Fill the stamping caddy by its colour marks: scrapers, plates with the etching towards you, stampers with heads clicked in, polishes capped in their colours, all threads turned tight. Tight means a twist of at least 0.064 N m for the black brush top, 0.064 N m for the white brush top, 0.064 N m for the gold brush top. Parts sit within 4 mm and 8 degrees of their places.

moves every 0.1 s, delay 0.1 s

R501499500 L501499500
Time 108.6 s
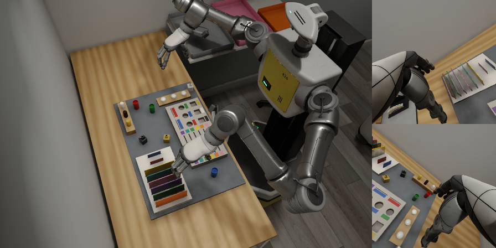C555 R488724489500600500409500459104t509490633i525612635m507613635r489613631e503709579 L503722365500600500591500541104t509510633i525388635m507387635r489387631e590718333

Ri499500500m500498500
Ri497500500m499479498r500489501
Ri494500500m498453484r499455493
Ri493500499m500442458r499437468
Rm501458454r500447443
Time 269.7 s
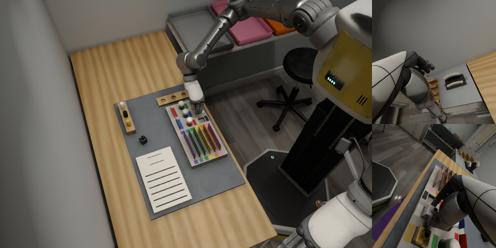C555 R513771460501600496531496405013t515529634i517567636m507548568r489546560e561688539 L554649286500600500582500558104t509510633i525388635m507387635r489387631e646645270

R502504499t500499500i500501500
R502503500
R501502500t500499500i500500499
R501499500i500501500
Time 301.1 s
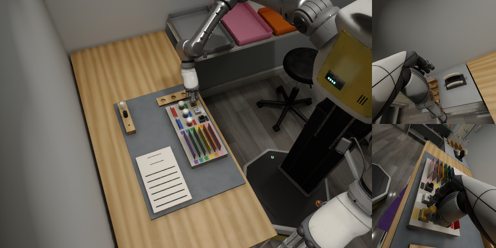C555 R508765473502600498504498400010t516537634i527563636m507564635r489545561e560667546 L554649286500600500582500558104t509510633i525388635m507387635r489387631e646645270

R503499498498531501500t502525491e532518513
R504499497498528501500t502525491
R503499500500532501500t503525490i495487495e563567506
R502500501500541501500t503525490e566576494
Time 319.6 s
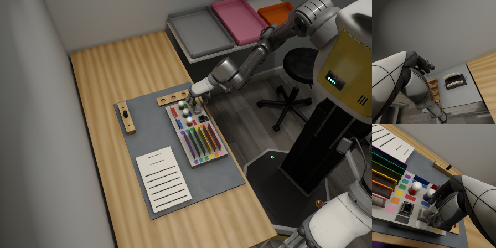C555 R513765460497600501403497475027t515529634i526572636m507572635r489545569e601718530 L555649286500600500582500558104t509510633i525388635m507387635r489387631e646645270

R501499501498447499500r500499502
R500498501498452499500e428412520
R500497501498457499500e428420500
R501498500499461500500
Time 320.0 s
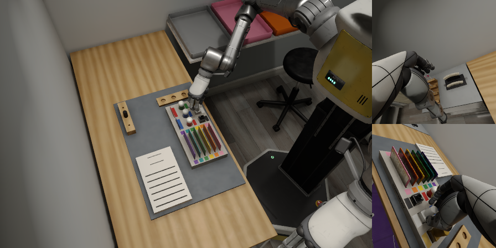C555 R514765460498600498448498415027t515529634i526573636m507572635r490543571e575682548 L554649286500600500582500558104t509510633i525388635m507387635r489387631e646645270

R500497501499469500500
R497497505500476500500
R498496504501479500500
R501496500500478500500
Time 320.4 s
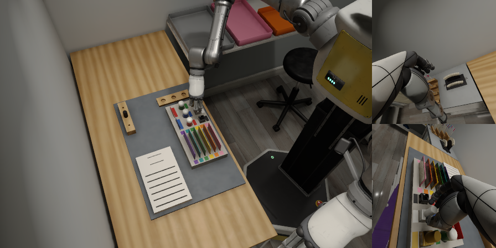C555 R513765461499600497493497400027t515529634i526573636m507572635r490543571e549655540 L554649285500600500582500558104t509510633i525388635m507387635r489387631e646645270

R502497500500473499500e493516493
R501498499500461499500
R500498498500450499500
R500499498500445499500
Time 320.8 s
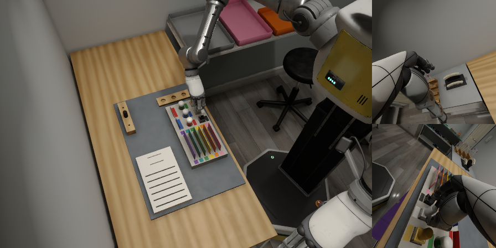C555 R513765461500600497534497406027t515529634i526573636m507572635r490543571e545660537 L555649286500600500582500558104t509510633i525388635m507387635r489387631e646645270

R499499498501444499500
R500498498501444500500e473525464
R501498499501444500500
R501498499501443500500
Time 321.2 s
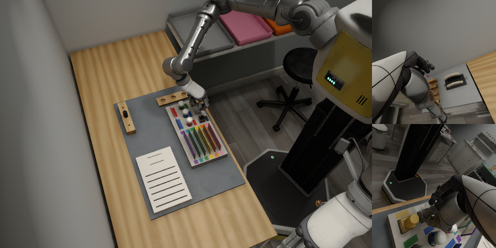C555 R513765461502600497591497460027t515529634i526573636m507572635r490543571e536672526 L554649285500600500582500558104t509510633i525388635m507387635r489387631e646645270

R501498499501446500500
R501498498501454500500
R500499499502466501500
R501499499501482501500
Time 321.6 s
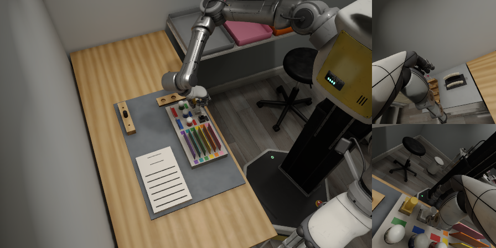C555 R513764461504600499594497534027t515529634i526573636m507572635r490543571e529678515 L554649285500600500582500558104t509510633i525388635m507387635r489387631e646645270

R501499500501494500500
hold
hold
R502500499t500501500i500497500m500498500
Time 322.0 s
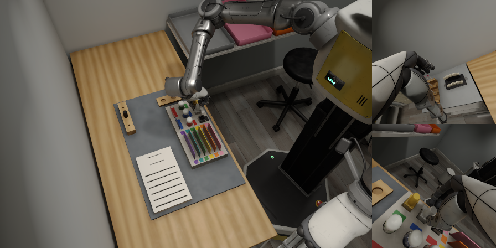C555 R513764461503600501587496549027t515529634i526573636m507572635r490543571e528679513 L554649285500600500582500558104t509510633i525388635m507387635r489387631e646645270

Rt501504500i500495500m500495500
R502499500i500495500
Ri500494500m500495500
Rt500503501i500494500m500495500
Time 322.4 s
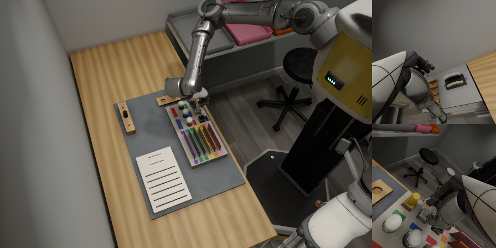C555 R513765460503600501587496549020t516532634i526568636m507568635r490543571e528679513 L554649285500600500582500558104t509510633i525388635m507387635r489387631e646645270

Ri500494500m500495500
Rt501504500i500494500m500495500
R501500500500502501500t500505499i499497499m500498499
R501500500500514501500t501514495i498494497m500495497r500501498
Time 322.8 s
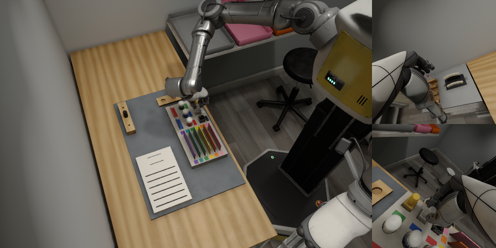C555 R513765461503600501587496549013t516533635i526563636m507564636r490543571e528679513 L554649285500600500582500558104t509510633i525388635m507387635r489387631e646645270

R501500500500528500500t502523491i498490495m500491495r500500497
R501500501499542500500t503525491i498488495m499489495r500500497
R501499501499551500500t502524491r500500497
R501499501499556500500t502523492r500500497e516483528
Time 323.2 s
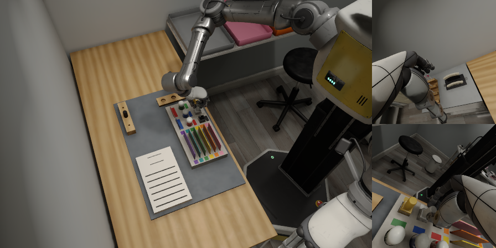C555 R513765460503600500599497513010t516536634i526562635m507563635r490543569e531678517 L554649285500600500582500558104t509510633i525388635m507387635r489387631e646645270

R502499501499556500500t502523491r500500497
R502499501499556500500t502523491r500500497
R501499501499556500500t502523491r500501497
R501499501499556500500t502523492i497487496r500501497
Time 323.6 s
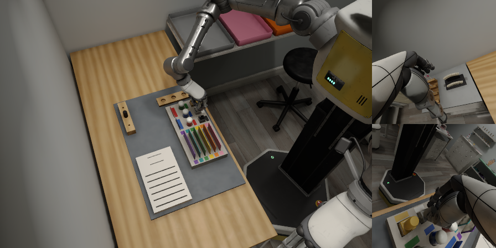C555 R513765461502600498577497437010t516536634i526562635m506563635r490544565e539670530 L554649286500600500582500558104t509510633i525388635m507387635r489387631e646645270

R501499501500554501500t502523492r500501497
R502499500499541501500t502523491i497487495e508471511
R502499500499527501500t502522492r500501498
R501499500499520501500t502523492
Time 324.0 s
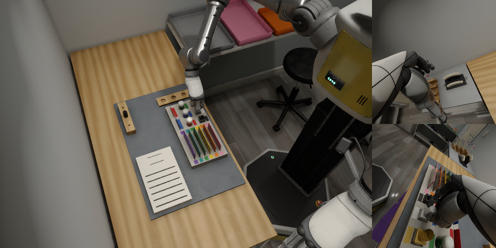C555 R513765461501600498515498401010t516536634i526562636m506563635r489545561e546657538 L555649286500600500582500558104t509510633i525388635m507387635r489387631e646645270

R501500500500518501500t502523492r499502499
R503499500499517501500t501523491e514508510
R504499498499518500500t501522491
R504500498499524500500t501523491
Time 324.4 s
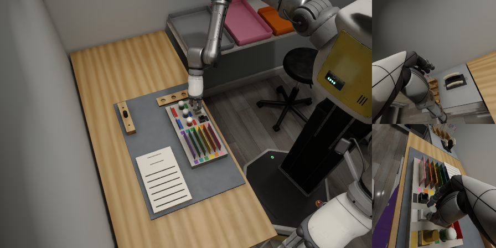C555 R513765460500600497487497401010t516536634i526562635m506563635r489547560e548654540 L554649285500600500582500558104t509510633i525388635m507387635r489387631e646645270

R502500500500532501500t501522492
R501500503500537502500t501522492
R501500502501543502500t501522492
R500500501501549501500t501522492
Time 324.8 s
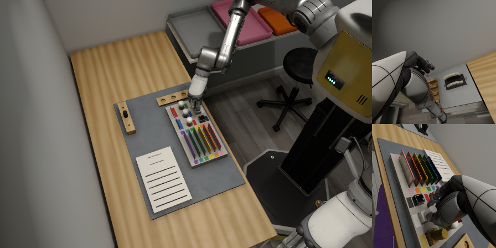C555 R513765460499600497447497415010t516536634i526562636m506563635r488547560e574680548 L554649286500600500582500558104t509510633i525388635m507387635r489387631e646645270

R500499501501549501500t501522492
R501499500501543501500t501522492
R501499500501538501500t501522492
R501500500501535500500t501522492
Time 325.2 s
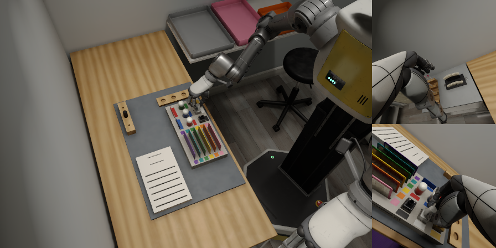C555 R513765460497600498406497466010t516536634i526562635m506563635r488547560e600715533 L554649285500600500582500558104t509510633i525388635m507387635r489387631e646645270

R502500500502532500500t501522492
R502500500502530500500t501522492
R501500500501528500500t501522492
R501500500501526500500t501522492i496487495
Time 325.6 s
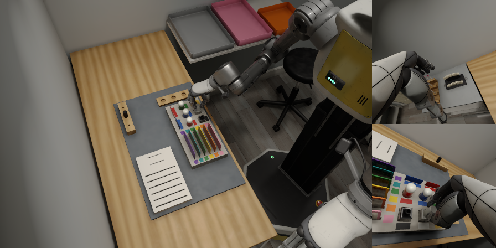C555 R513765461497600500401497513009t516536634i527562635m506562635r488547560e607731513 L554649285500600500582500558104t509510633i525388635m507387635r489387631e646645270

R501500500501523499500t501522492e495518464
R501500500501521499500t500522492
R501500501501515500500t500522492
Rt500522492
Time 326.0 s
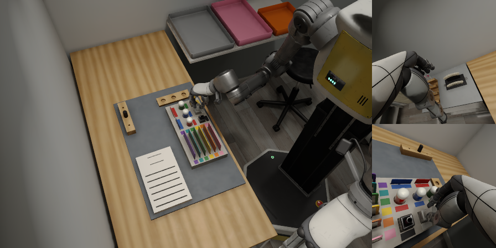C555 R513765460497600501411497546009t516536634i526561635m506563635r488547560e606739498 L554649285500600500582500558104t509510633i525388635m507387635r489387631e646645270

Rt500522492i498489496
R501500501500501499500t500522492
Rt500522492
R501500501t500522492
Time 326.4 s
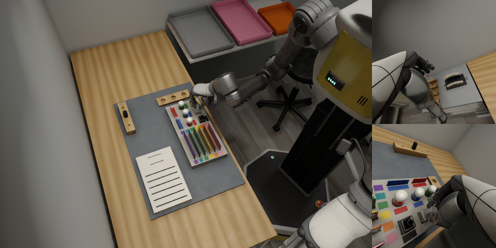C555 R513765460497600502414497551009t516537634i526560635m506564635r488547560e606740495 L554649285500600500582500558104t509510633i525388635m507387635r489387631e646645270

Rt500520493i497491496
Rt500509497i499496498m500495498
R501499501t500499500i500501500m500500501
Rm500501500
R501499501i500501500
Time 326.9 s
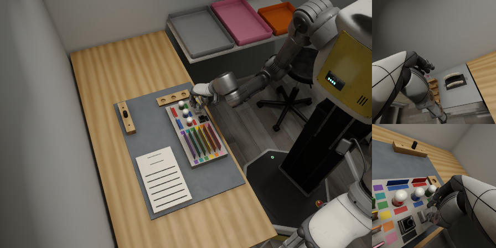C555 R513765460498600502414497551011t516536634i527561635m506564636r488547560e606740495 L554649285500600500582500558104t509510633i525388635m507387635r489387631e646645270

Rt500500499i500501500m500501499
Rt500499500i500502500m500502500
R501497500t499494500i500507500m500505500r500499502
R501493501t499492501i499513500m500509500r500498505
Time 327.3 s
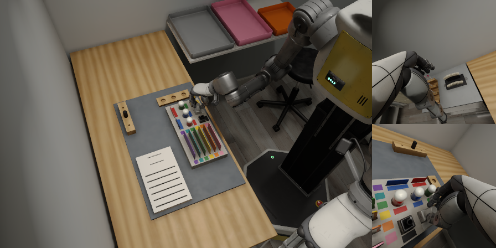C555 R513765460498600502414497551014t516534633i527563635m506567635r488547560e606740495 L554649285500600500582500558104t509510633i525388635m507387635r489387631e646645270

R500488501i499510500m501507499r500499505
R500483500t500498500i499505500m501503500r500499506
R495486500500498500500r501499505
R488492500500495500500r501499505e484497506
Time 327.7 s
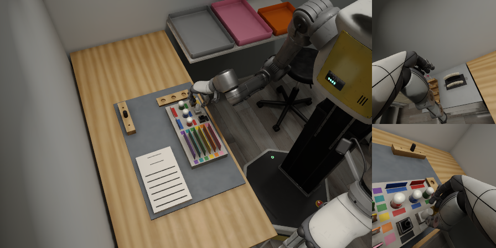C555 R513760460498600502414497551031t515527634i526574635m506574635r489545566e604740495 L554649285500600500582500558104t509510633i525388635m507387635r489387631e646645270

R476497499500490500500r500499503e476494511
R463498498500486500500r500499502e469492513
R451499497500481500500e460488515
R441499496499477501500e453483517
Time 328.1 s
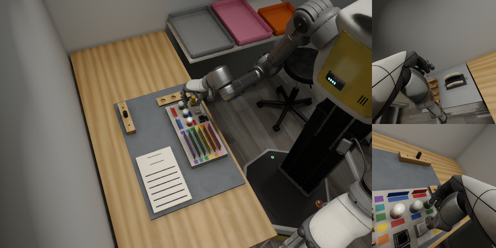C555 R503758460498600502408497540030t515528634i526574635m507574635r489544571e595738499 L555649285500600500582500558104t509510633i525388635m507387635r489387631e646645270

R435499495499475501500e449479517
R434499496499474501500e447475515
R434498496499474501500
R434498495499474501500
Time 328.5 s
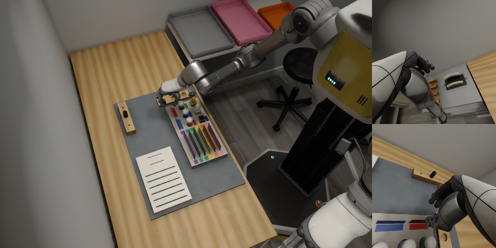C555 R477759458498600501400498505030t515528634i526574635m507574635r489543571e574729506 L554649285500600500582500558104t509510633i525388635m507387635r489387631e646645270

R434498495499474502500
R434498495498474502500
R439497496498477501500
R447497497499480501500
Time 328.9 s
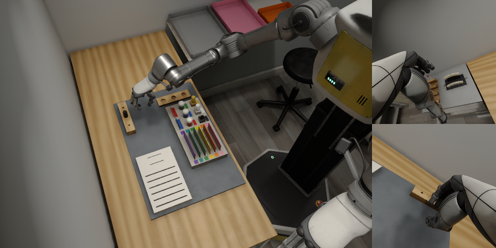C555 R448759456498600500406498467030t515528634i526574635m507574635r489543571e551715507 L554649285500600500582500558104t509510633i525388635m507387635r489387631e646645270

R460497498499484502500
R473497499499489502500
R486502499500494502500
R495509499500498501500
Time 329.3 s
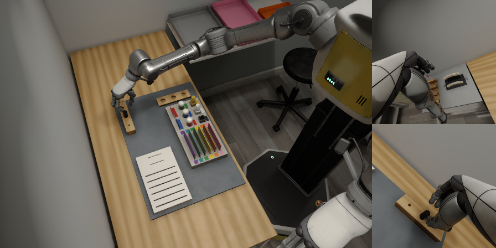C555 R430759455498600498416497446030t515528634i526574635m507574635r489543571e535703500 L554649285500600500582500558104t509510633i525388635m507387635r489387631e646645270

R500513500
R502512500
R502508500
hold
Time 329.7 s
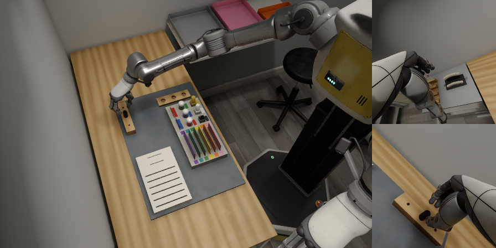C555 R428764455498600498417497444030t515528634i526574635m507574635r489543571e533704496 L554649286500600500582500558104t509510633i525388635m507387635r489387631e646645270

hold
hold
hold
hold
R502503499t500501500i500498500m500497500
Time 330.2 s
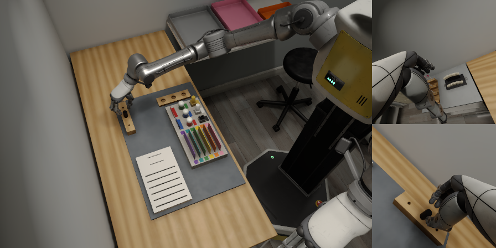C555 R428765455497600498417497444030t515528634i526574635m507574635r489543571e533704496 L554649286500600500582500558104t509510633i525388635m507387635r489387631e646645270

R502507499501500501500t501504500i500496500m500495500
R502509499i500496500m500495500
R502508499i500496500m500495500
R501506500t500503500i500496500m500495499
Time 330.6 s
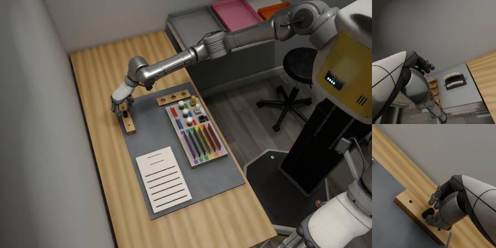C555 R428768455497600499417497444022t515531634i526570635m507569636r489543571e534705495 L554649285500600500582500558104t509510633i525388635m507387635r489387631e646645270

R501503500i500496500m500494499
Rt500503500i500495500m500495500
Rt500503500i500495500m500496500
Rt500499500i500495500m500502500
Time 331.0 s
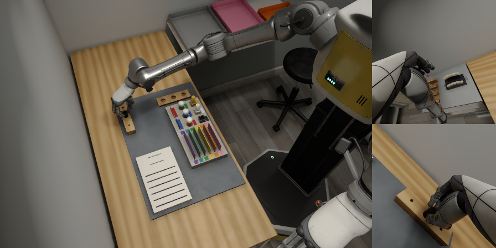C555 R428770455497600499417496444015t516533634i526565635m507563635r489543571e533706494 L554649285500600500582500558104t509510633i525388635m507387635r489387631e646645270

Ri500495500
R502495500t500502500i500499500m500499500
R502488500t501509498i499498499m500495499r500500499
R501478500t501513497i499498498m500493498r500500497
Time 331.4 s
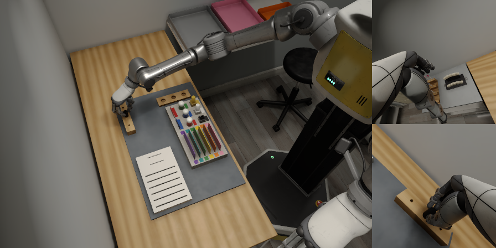C555 R428769455497600499417497444014t516532634i526562636m507564635r489543571e534706494 L554649285500600500582500558104t509510633i525388635m507387635r489387631e646645270

R502470500500499500500t501510497m500495498
R509465500500493500500t501510497i499495498r500500497
R516464500500486500500t501511497i499494498m499494497r500500497
R525471499500477500500t501513496i499493498m499493497r500500497
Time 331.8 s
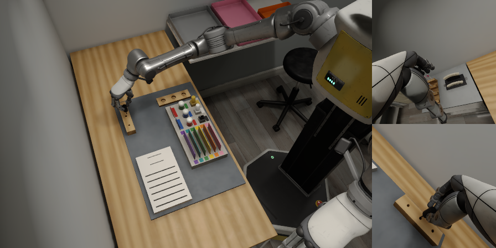C555 R430757455496600499421496439012t516535634i526563635m507563635r489543568e534703500 L554649285500600500582500558104t509510633i525388635m507387635r489387631e646645270

R533481498499468499500t501515496i499493498m499492497r500500497
R540490498499462499500t501516495i498492498m500492497r500501497
R543495497499459499500t501516495i498492497r500501497
R544498497499457499500t501516495m500492496r500501497
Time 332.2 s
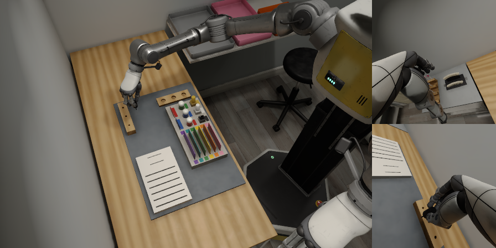C555 R444750454497600498458497409011t516535634i526562635m507563635r489544563e535696510 L554649286500600500582500558104t509510633i525388635m507387635r489387631e646645270

R544498497499457499500t501516495r500501498
R544498497500457499500t501516495
R544498497500457498500t501516495r500502499
R544499497500457498500t501516495
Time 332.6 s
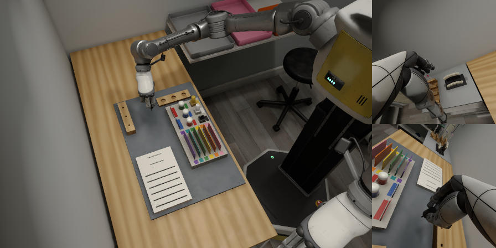C555 R462750453498600497519497402011t516535634i525562635m507562635r489545561e535693512 L554649286500600500582500558104t509510633i525388635m507387635r489387631e646645270

R544499497500458498500t501516495
R544498497500458499500t501516495
R544499497500457499500t501516495
R544499497501457499500t501516495e491492494
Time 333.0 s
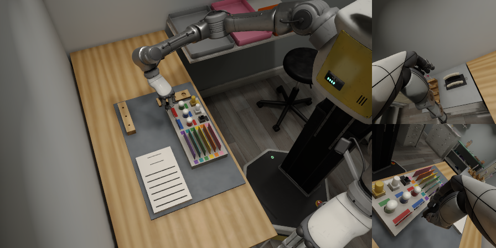C555 R480750451501600497572497431011t516535634i525562635m507562635r489547560e534692511 L554649285500600500582500558104t509510633i525388635m507387635r489387631e646645270

R544499496501457499500t501516495e488482497
R544498496501458499500t501516495e484473497
R545498497500458498500t501516495e484472496
R544499497500458498500t501516495e485476493
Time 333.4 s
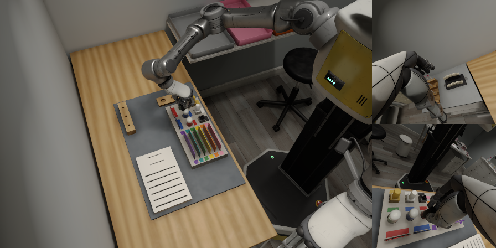C555 R498750450502600500599498486011t516535634i525562635m507562635r489547560e530685512 L554649285500600500582500558104t509510633i525388635m507387635r489387631e646645270

R543499497500460499500t501516495e487481491
R536499498500466499500t500516495e488484490
R529499499500473499500t500516495e490490489
R518499499500484499500t500516495e493495491
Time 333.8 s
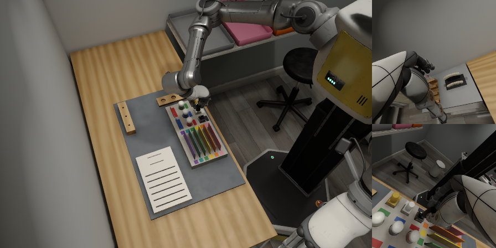C555 R514750449502600501592497539011t516535634i525562635m507562635r489547560e525675510 L554649285500600500582500558104t509510633i525388635m507387635r489387631e646645270

R509500500500492499500t500516495e495496493
R504503500t500516495e496497494
R502506500t500516495e496498494
R501508500t500516495e498503495
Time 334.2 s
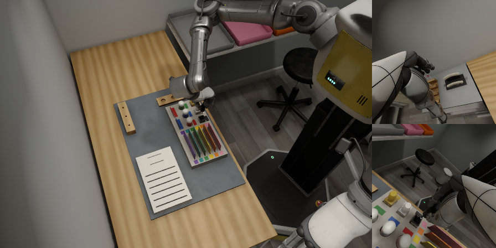C555 R518751448503600501587497549011t516535634i525562635m507562635r489547560e523673508 L554649285500600500582500558104t509510633i525388635m507387635r489387631e646644270

R501508500t500516495
R502506500t500516495
Rt500516495
Rt500516495
